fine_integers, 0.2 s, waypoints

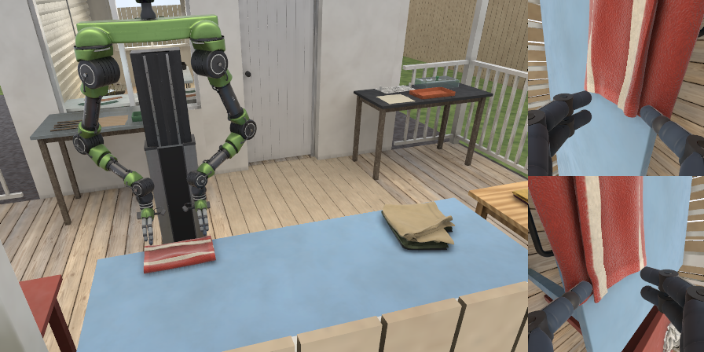R 281 -136 863, 77 0 -64, 64 1 77, 53, tips 0 -35 146, 12 35 147, -12 35 147. L 279 106 864, 77 1 -64, -64 0 -77, 53, tips 0 36 145, 12 -35 147, -12 -34 147. Base. Camera 1740 79 1857, -87 19 -45, 23 97 -4
28109,-13596,86305,16968,17058,7913,5300,0,-3542,14577,1152,3473,14675,-1152,3463,14656,27908,10627,86383,-17084,16956,-7889,5292,0,3553,14543,1151,-3473,14655,-1151,-3425,14657,0,0,0

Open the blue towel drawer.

27901,-13101,86521,18060,18151,6662,5879,0,-3900,14577,1152,3718,14676,-1151,3708,14657,27703,10207,86502,-18170,18043,-6633,5915,0,3831,14544,1151,-3822,14655,-1151,-3713,14657,8,-2,0
